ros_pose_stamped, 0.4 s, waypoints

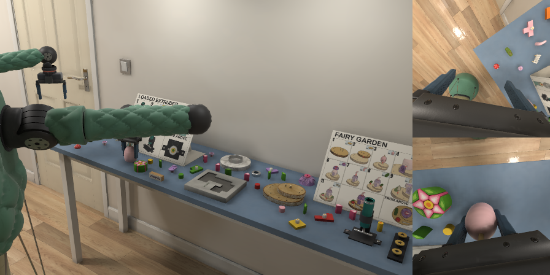R 518 -528 39, 0 0 -100, 56 83 0, 56. L 763 -147 272, 0 0 -100, 0 -100 0, 110. Base. Camera -1212 -602 795, 92 -16 -36, -16 -99 2
right_pose: {position: {x: 0.5184, y: -0.5282, z: 0.0386}, orientation: {x: -0.294, y: -0.956, z: 0.001, w: 0.002}}
right_gripper: {position: 0.0560}
left_pose: {position: {x: 0.7628, y: -0.1467, z: 0.2720}, orientation: {x: -1.000, y: 0.000, z: 0.001, w: 0.001}}
left_gripper: {position: 0.1100}
base: {forward: 0.0000, left: 0.0000, turn_left: 0.000}

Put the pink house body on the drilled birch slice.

right_pose: {position: {x: 0.5206, y: -0.5657, z: 0.1744}, orientation: {x: -0.475, y: -0.880, z: 0.000, w: 0.001}}
right_gripper: {position: 0.0520}
left_pose: {position: {x: 0.7624, y: -0.1464, z: 0.2723}, orientation: {x: -1.000, y: 0.000, z: 0.000, w: 0.001}}
